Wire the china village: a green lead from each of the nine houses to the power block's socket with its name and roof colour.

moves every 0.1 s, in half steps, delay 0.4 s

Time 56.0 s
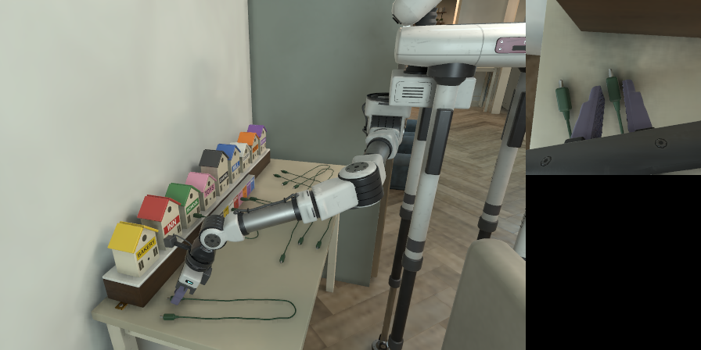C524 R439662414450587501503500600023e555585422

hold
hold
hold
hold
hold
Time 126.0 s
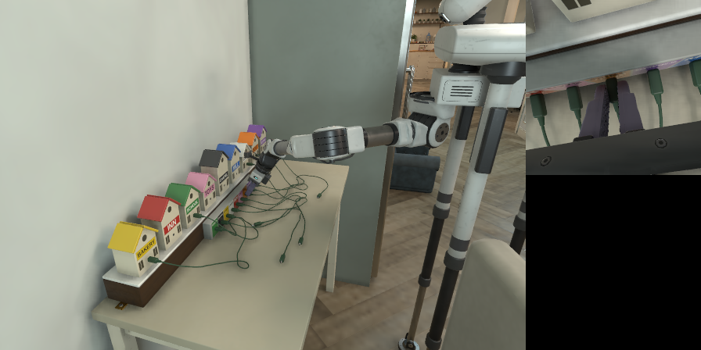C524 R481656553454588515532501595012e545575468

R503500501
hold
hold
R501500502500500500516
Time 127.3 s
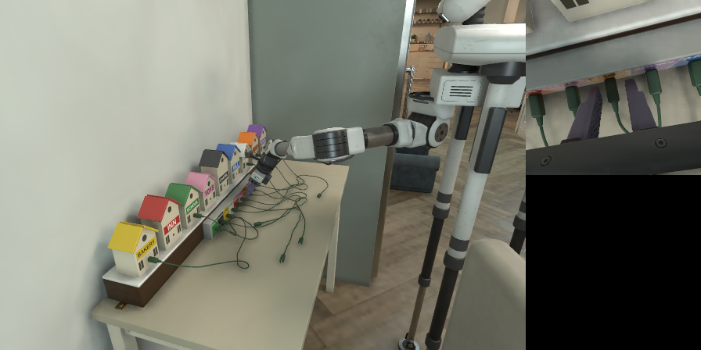C524 R481656554452587516532500595028e545576467

R533476416502462499500e530478449
R530488396500448500500e532484448
R528500384499442498500e533496450
R527504380499440498500e534500452
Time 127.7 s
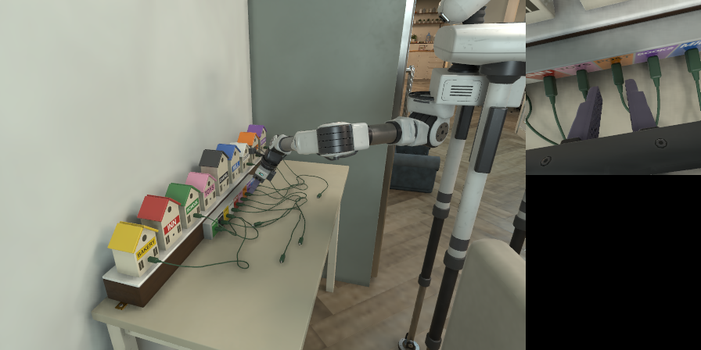C524 R488649546451586512524500597028e548570460

R523512386500442500500e533500456
R517522400500450500500
R507528425497464499500
R497534456497482499500
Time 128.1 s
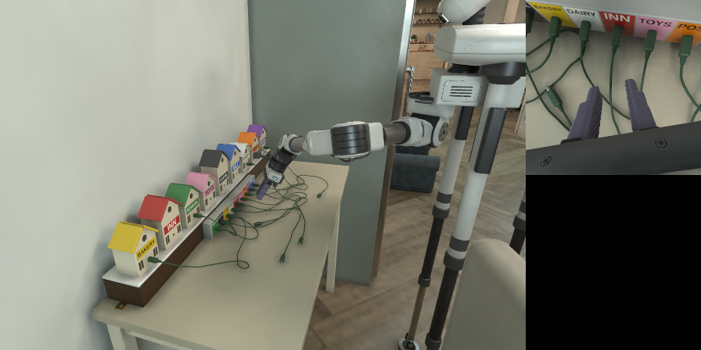C524 R494648522451587492483500598028e556568448

R493530481500492500500
R496514495500498500500
hold
R500500500
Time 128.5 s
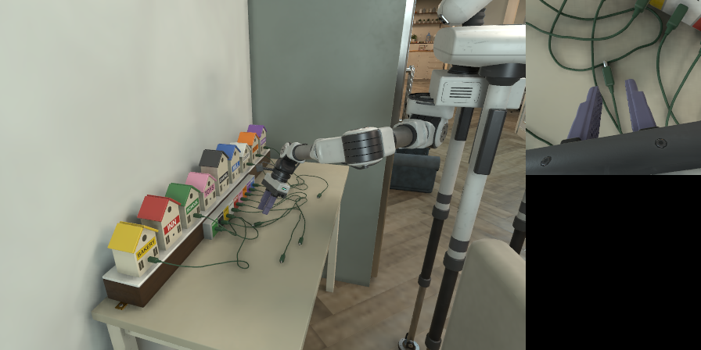C524 R496654506455587478457500590028e560571443

hold
R495506498500500500491
R487518494
R482526492e494508506
R485528493
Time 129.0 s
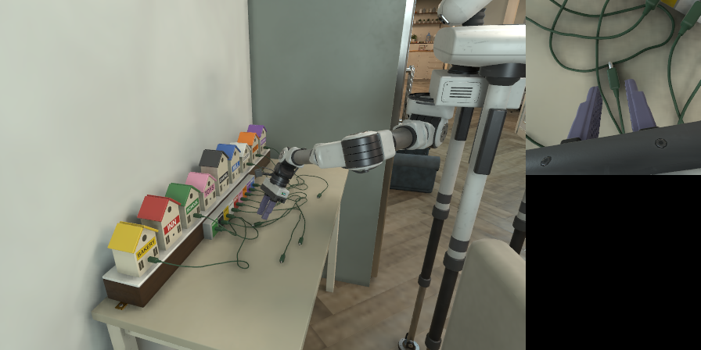C524 R495656505455587478456500590028e560572443

R492520496
hold
hold
R500498500500500500481
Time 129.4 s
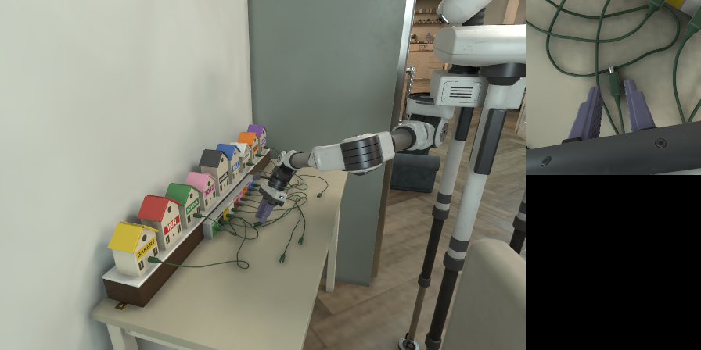C524 R493659504455587478456500590019e559574444

R500500500
hold
hold
hold
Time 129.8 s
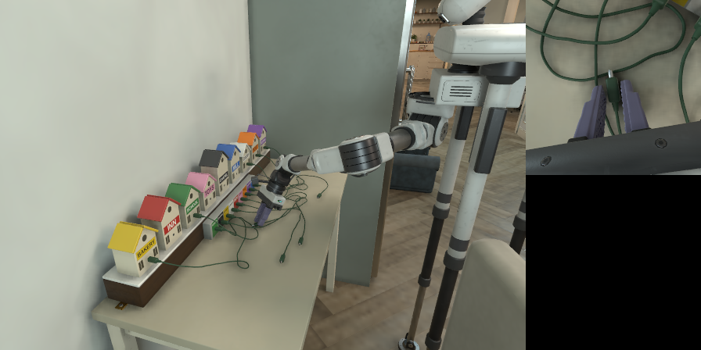C524 R492662504455587478456500590013e559575444

hold
R498474501
R494448500500504500500
R478432499500518500500e513454489
R461430499500534500500e517450488
R442438499500550500500e520462484
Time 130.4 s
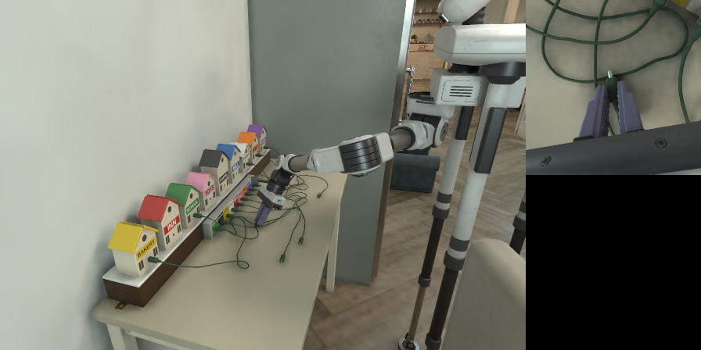C524 R492661504455587478456500590012e559574444

R430452500500560500500e517474488
R425458499500564500500e512484492
R426464501500562500500e500500500
R427472505501552502500e490510508
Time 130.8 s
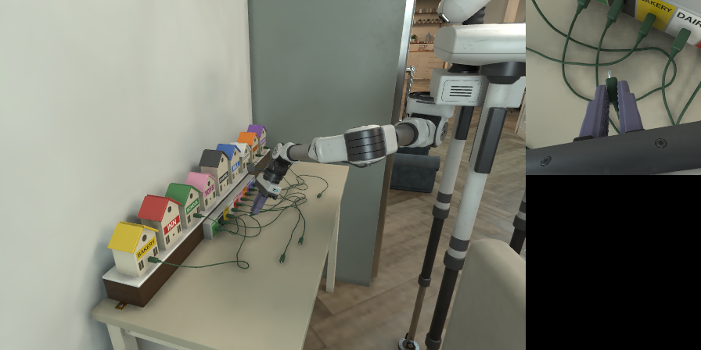C524 R487648503453587484468500595012e562567442

R433484509501538502500e479520518
R445496511499522503500e475522524
R459506510498510501500e475516526
R477504506
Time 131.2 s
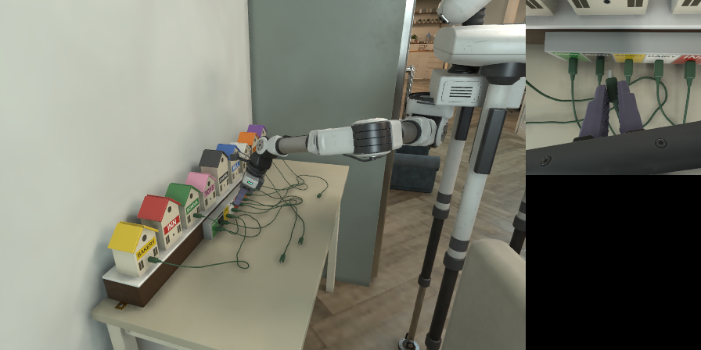C524 R472639504451587507513500599012e564563440

hold
R500500500
hold
hold
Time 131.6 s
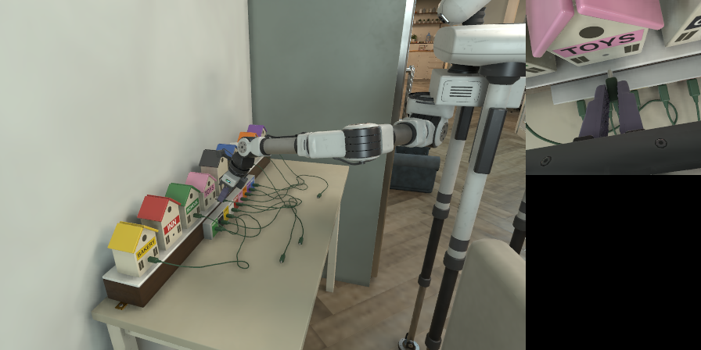C524 R459638506453587516532500595012e559567445

R492502503
R485502505
R485502505
R487500505
R487498505
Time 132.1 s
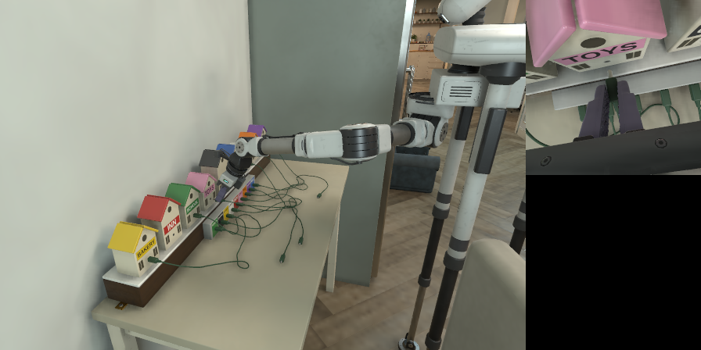C524 R458638506453587516532500595012e558568446

R483498506
R481502507
R483502506501500502500
R481502507
